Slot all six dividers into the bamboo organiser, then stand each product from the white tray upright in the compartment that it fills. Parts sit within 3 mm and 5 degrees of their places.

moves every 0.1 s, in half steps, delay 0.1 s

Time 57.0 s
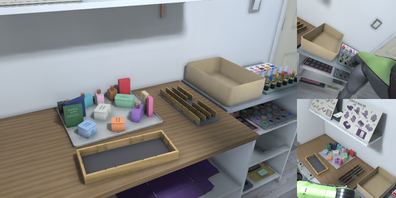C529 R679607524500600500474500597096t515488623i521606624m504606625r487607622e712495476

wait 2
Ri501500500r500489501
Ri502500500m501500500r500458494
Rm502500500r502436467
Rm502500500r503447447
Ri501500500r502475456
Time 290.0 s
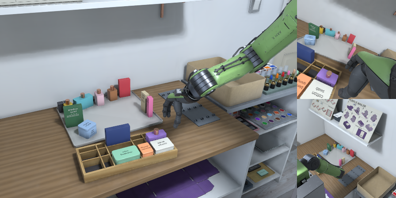C529 R526635463483598493464500593061t514509624i521585625m504585625r490540566e600584490

hold
hold
hold
R503498504500502500500t501502501i501500500m501500500
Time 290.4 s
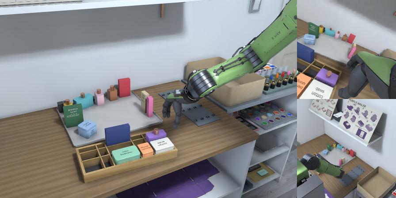C529 R524636463484598494464500593061t514509624i521585625m504585625r490540566e600584490

R489500516502510502500t501510501i503491500m502491500
R474500532506520501500t501513500i503488500m502488500
R460498557511534502500i501488500m501488500
R452496577513546502500t500501500i500499500m501499500
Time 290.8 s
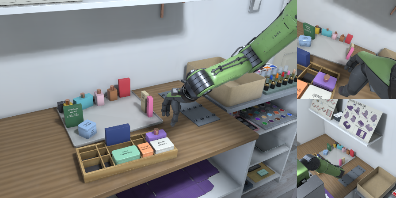C529 R522636467482598497471498596047t515516625i524578625m506579625r490540566e597584489

R451494585515554501500t500505499i499498499m500498499r500500499
R453492585513558502500t500502500i500497500m500497500r500500501
R459492581511558502500t500503500m500495500r500500501
R466494578509558502500r500500501
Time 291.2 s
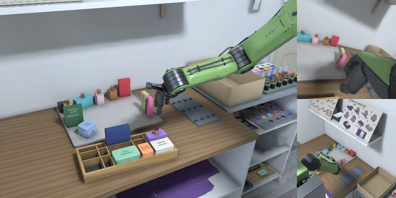C529 R512635484483598512508489599036t515523624i523573625m506573625r490540566e585583484

R474494574507556503500t500504500r500500499
R479492571505554503500t500501500r500500499
R482492567503550506500t500504499i500498499m500497499
R486492564504546507500t500498500i500499500m500499500
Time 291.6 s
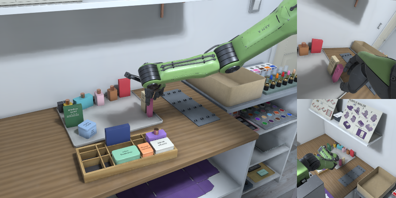C529 R505634500489597523547485587030t515525624i524571625m506570625r490540566e571579476

R488492563502544512500m500501500
R490492563501542516500i500501501m500502501
R492492561502538518500m500501500
R492494554500532520500
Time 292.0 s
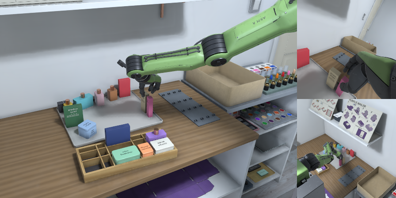C529 R502632513490596527574489566031t515524624i524570625m506570625r490540566e558570472

R496494542502524518500
R500496529500516512500
R500498512499508506500
hold
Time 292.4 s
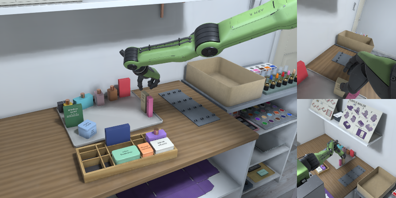C529 R501631523483594529586499551032t515523624i524570626m506570625r490540566e552562471

hold
hold
R498496498
R496494499502498502500
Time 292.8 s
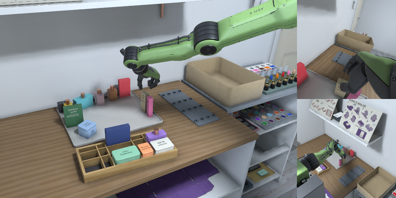C529 R500631523483594529586500550032t515523624i524570626m506570625r490540566e551561471

R496494499
R500498498500500500500
hold
hold
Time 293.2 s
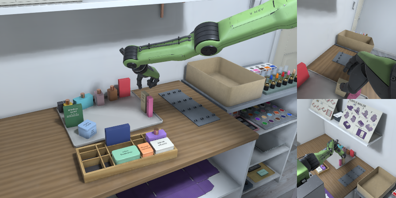C529 R500630523482594530586500551032t515523624i524570626m506570625r490540566e552562471

R500502500
R500510500e500510500
R500526500e500528500
R500540500e500542500
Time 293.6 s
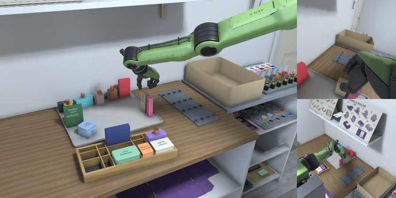C529 R500632523482594530586500551032t515523624i524570626m506570625r490540566e551562471

R498544500e500546500
R498538500e500540500
R500524500e500526500
hold
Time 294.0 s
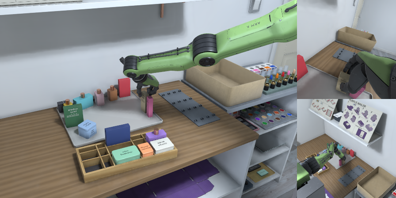C529 R500641523482594530586500551032t515523624i524570626m506570625r490540566e551571471

hold
hold
hold
hold
Rt500506501i498497501m498497501
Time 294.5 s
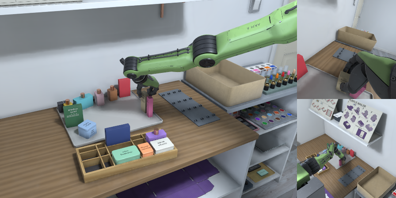C529 R500641523482594530586500551032t515523624i524570626m506570625r490540566e551572471

hold
Rt500506500i498497500
Rt501507499i499495499m499496500
Ri499495499m499496500
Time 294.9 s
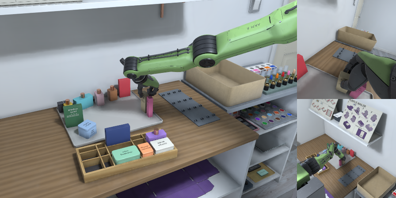C529 R500641523482594530586500551023t515529625i521567626m504567626r490540566e551572471

Rt501504500m500496500
Rt500504500i500496500m500496499
Rt501507500m501495499
Rt501509498i501496499m500495498
Rt500510497i500494498m500494498
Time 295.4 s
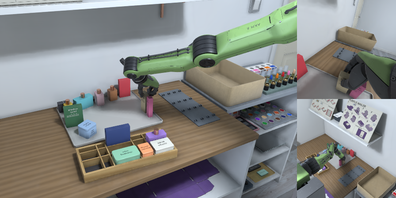C529 R500641523482594530586500551017t516532625i521564626m504564626r490540566e551572471

Rt499508498
Rm500494497
R500498500
R500490500e500492500
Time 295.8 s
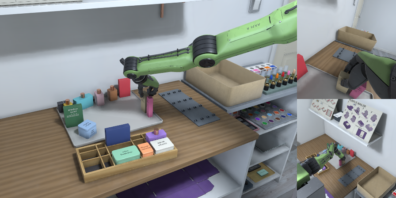C529 R500641523482594530586500551016t516532625i521563626m504562626r490540566e551572471

R500478500e500478500
R500462500e500464500
R502450498e500458502
R502444498e500454502
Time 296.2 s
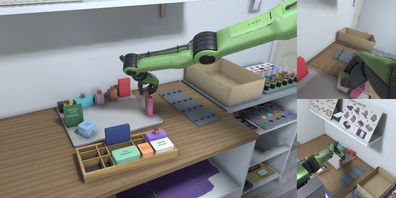C529 R500637523482594530586500551016t516531626i521562626m504562625r490540566e551568471

R502448500e500454502
R502452500e500454500
R502454500e500456500
R502452500e500456500
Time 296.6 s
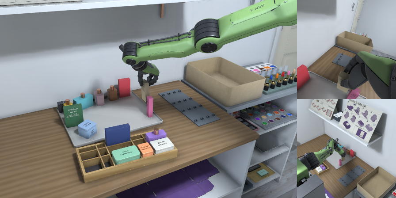C529 R500626523483594530586500551016t516531626i521562626m504562625r490540566e552558472

R502454500e500456500
R502456500e500456500
R502462498e500456498
R502474498e500468498
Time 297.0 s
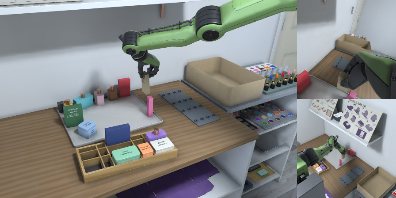C529 R500616523483594530586500551016t516531626i521562626m504562625r490540566e552548472

hold
hold
hold
hold
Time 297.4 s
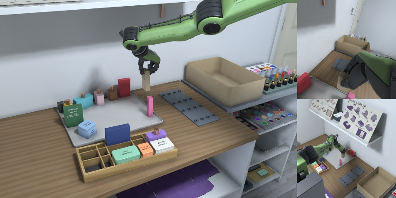C529 R500613523482594530586500551016t516531626i521562626m504562625r490540566e551544471

hold
R500496500
R500486500e500486500
R500472500e500472500
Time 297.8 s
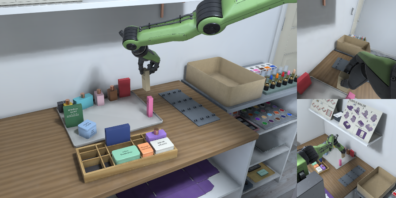C529 R500613523482594530586500551016t516531626i521562626m504562625r490540566e551544471

R500462500e500462500
R502468498e500466500
R502482498e500480500
hold
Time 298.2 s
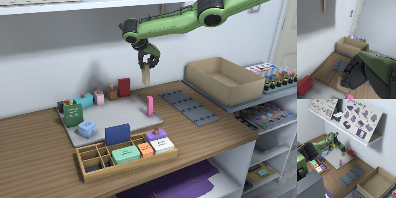C529 R500606523482594530586500551016t516531626i521562626m504562625r490540566e551538471

R500500500
hold
hold
R491500496500492502500
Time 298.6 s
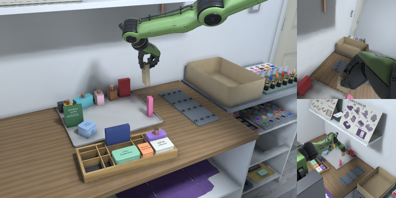C529 R500606523482594530586500551016t516531626i521562626m504562625r490540566e551537471

R478502490500480502500
R463506479501466504500
R455510468501456504500
R452512454501450504500
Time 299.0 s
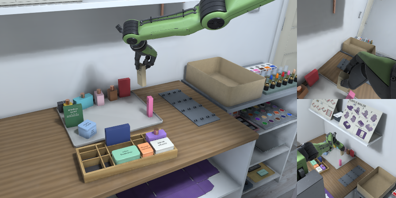C529 R494607519476593527576501565016t516531626i521562626m504562625r490540566e554540472

R457512447501446504500
R463512438500446502500
R470512432500446502500
R477512425500446502500
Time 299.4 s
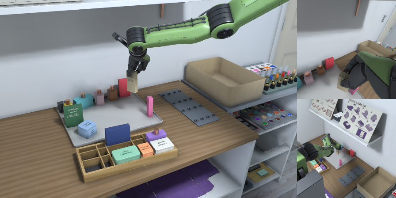C529 R485609507466593515546502589016t516531626i521562626m504562625r490540566e561548474

R486512419500444500500
R495510413500444500500
R504510407500446500500
R514508406500446500500
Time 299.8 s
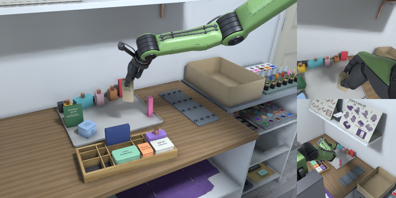C529 R483612489462593501506502600016t516531626i521562626m504562625r490540566e571554477

R522504402498446500500
R530502402498450500500
R533500410498454500500
R529500431498464502500
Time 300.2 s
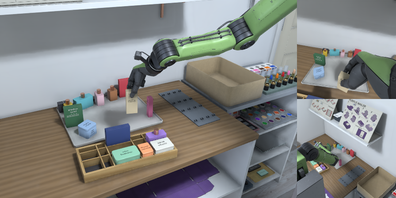C529 R489612469465593487469502595016t516531626i521562626m504562625r490540566e581559480

R521500453498476500500
R511500475498488500500
hold
hold
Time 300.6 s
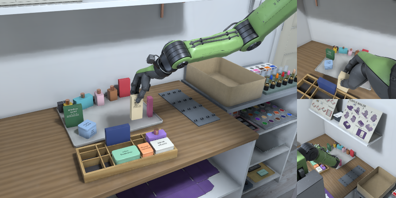C529 R493612461466592481455502589016t516531626i521562626m504562625r490540566e587561482

hold
R502502498
R502510498e500510498
R500524500e500524500
R500540500e500538498
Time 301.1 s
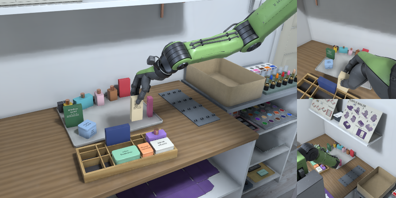C529 R493613460467592480455503589016t516531626i521562626m504562625r490540566e587561482

R500550500e499546496
R500554498e499548496
R500550498e500548498
R500546500e500546500
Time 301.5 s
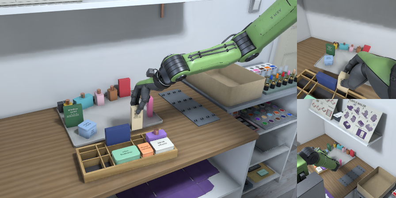C529 R493624461467592480455503589016t516531626i521562626m504562625r490540566e587570481

R500540500e498544502
R502528500e498538502
R502512500e499522504
R500502500
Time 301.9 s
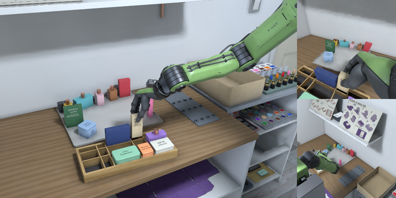C529 R493632461466592480455503589016t516531626i521562626m504562625r490540566e587580482

hold
hold
hold
R502500498500498500500
R501502496502498498500
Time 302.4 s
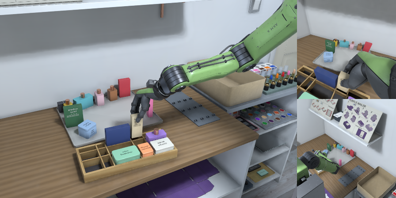C529 R493632461466592481455502589016t516531626i521562626m504562625r490540566e587580482

R502502498502498498500
hold
hold
hold
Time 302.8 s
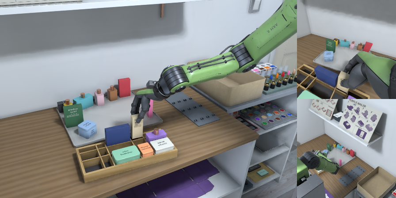C529 R493632460468593481454502589016t516531626i521562626m504562625r490540566e587581481

R500502500
R500510498e500510502
R500516498e500518502
R500512498e500514502
hold
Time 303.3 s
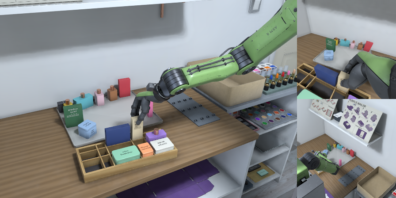C529 R493634460468593481454502589016t516531626i521562626m504562625r490540566e587583481

hold
hold
R500506500e500506502
R500520500e500518502
R500532500e500530502
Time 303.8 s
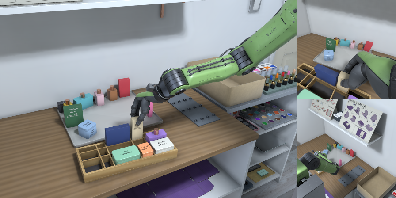C529 R493635460467593481454502589016t516531626i521562626m504562625r490540566e587583481

R500532500e500534502
R502522498e500524502
R502506498
hold
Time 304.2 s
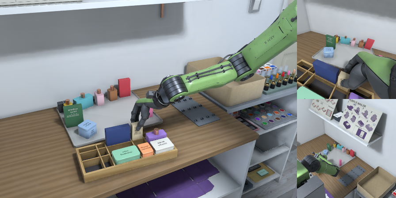C529 R493641460467593481454502589016t516531626i521562625m504561625r490540566e587590481

R500502502500500500500
hold
hold
hold
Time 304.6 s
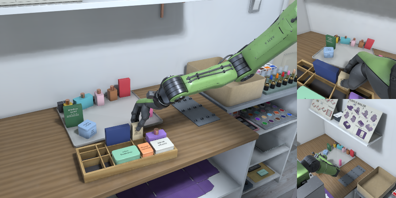C529 R493641460467592481454502589016t516531626i521562625m504561625r490540566e587590482

Rt498495500i500503500m500503500
Rt499495500
Rt500496499i499503500
Rt500496499i499503500m501503499
Rt499497499i500503500m500504500
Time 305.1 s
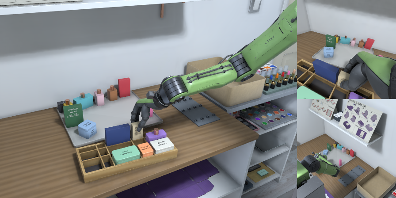C529 R493641460467593481454502589022t515527625i521565625m504564625r490540566e587590482

Rt498499500i500503500m500504501
Rt499501500
Ri500501500
hold
hold
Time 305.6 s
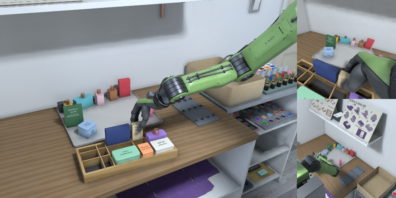C529 R493641460467593481454502589027t514526625i521568625m504568625r490540566e587590482

R500494500
R500482500e500482500
R500466500e500464500
R500458500e500456500
R500462500e500460500
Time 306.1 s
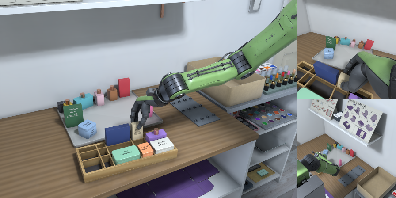C529 R493637460467592481454502589027t514526625i521568625m504568625r490540566e587586482

R500476500e500474500
hold
hold
hold
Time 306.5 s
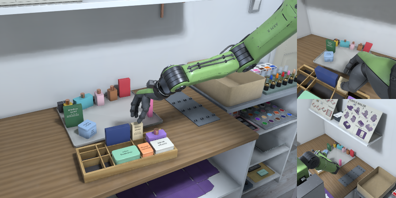C529 R493632460467593481454502589027t514526625i521568625m504568625r490540566e587580482

hold
B501500499
B508500495
B522500486
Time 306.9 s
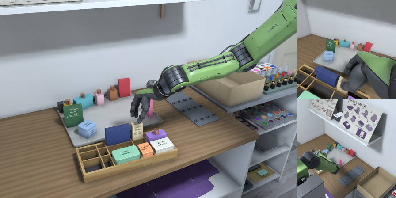C529 R493632460467592481454502589027t514526625i521568625m504568625r490540566e587580482

B538499476
R493504497 B549499468
B555498466
B554498466
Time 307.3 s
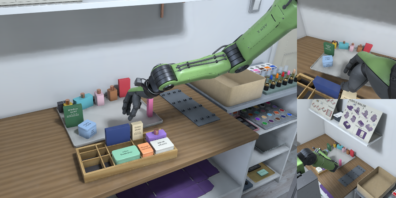C529 R483632464466592483461502592027t514526625i521568625m504568625r490540566e580580479

B546499470
B533499479
B517500489
R506496499
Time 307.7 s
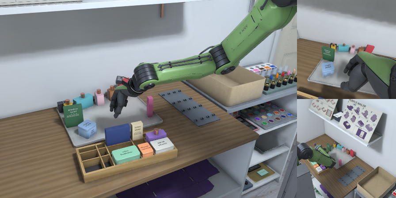C529 R472632470465593486468502595027t514526625i521568625m504568625r490540566e569580476

hold
R504496501
hold
hold
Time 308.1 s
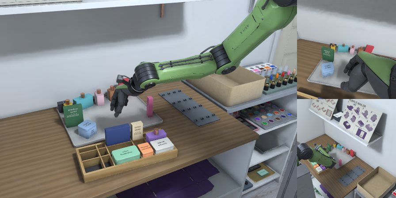C529 R473631470465592486468502595027t514526625i521568625m504568625r490540566e568580476

hold
hold
R485496509t501498500i502500500m502501500
R465496517502500502500t501497500i503502500m503502500
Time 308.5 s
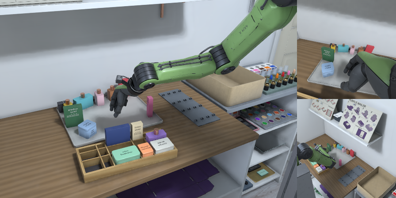C529 R472632470465593486468502595027t514526625i521568625m504568625r490540566e568580476

R436492529504498501500m502502500
R418488540506498499500
R411482546
R414478548504500499500
